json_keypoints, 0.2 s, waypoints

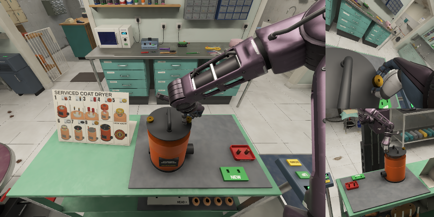R 482 -136 281, -1 0 -100, 72 -70 0, 33, tips 11 16 104, 20 62 106, 4 62 105, -8 33 51, -18 33 45. Base. Camera 134 -8 653, 75 -6 -66, -8 -100 0
{"arm": {"points": [482.9, -135.2, 401.3, 462.6, -117.0, 281.4, 500.9, -154.4, 281.2], "thumb": [11.2, 16.3, 104.0], "index": [19.7, 62.4, 105.6], "middle": [4.4, 62.4, 104.7], "ring": [-7.7, 33.5, 50.6], "little": [-18.2, 33.3, 45.0]}, "base": [0.0, 0.0, 0.000]}

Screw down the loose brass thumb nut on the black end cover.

{"arm": {"points": [481.9, -135.6, 401.3, 454.2, -140.8, 281.4, 509.3, -130.6, 281.3], "thumb": [12.3, 15.0, 104.0], "index": [19.7, 63.3, 105.6], "middle": [5.2, 62.9, 104.7], "ring": [-8.2, 33.9, 54.1], "little": [-18.2, 33.7, 49.3]}, "base": [-0.1, 0.0, -0.001]}
